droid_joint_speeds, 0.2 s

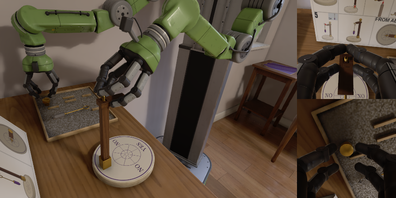R joints 20 26 17 47 36 -110 -126, 568 -376 65, 0 0 -100, -78 63 0, 26, tips 19 -21 147, 18 21 147, -18 21 147, -18 -21 147. L joints -18 -3 29 90 19 -78 115, 634 22 237, 74 -21 -64, -27 -96 0, 0, tips 18 5 146, 18 -8 146, -18 -18 147, -18 18 147. Torso joints 816. Camera 882 277 430, -74 -45 -49, -56 82 10

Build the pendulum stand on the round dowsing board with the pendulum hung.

[0.00, 0.00, 0.00, 0.00, 0.00, 0.00, 0.00, 0.79, 0.000, 0.000, 0.000, 0.000, 0.000, 0.000, 0.000, 0.000, 0.000, 0.000, 0.000, 0.000, 0.00, 0.00, 0.00, 0.00, 0.00, 0.00, 0.00, 0.95, 0.000, 0.057, 0.007, 0.000, -0.053, 0.012, 0.000, -0.030, 0.007, 0.000, 0.032, 0.007, 0.000]
